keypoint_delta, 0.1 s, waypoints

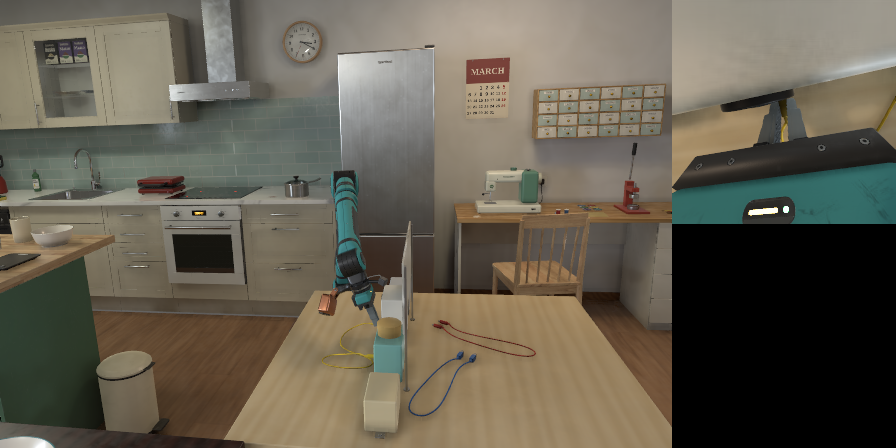R 108 728 1656, 35 93 -6, -17 0 -98, 10. Base. Camera 776, -1 22 97, 100 4 0

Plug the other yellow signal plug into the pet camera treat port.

R509500498499499489503498510 B500500500
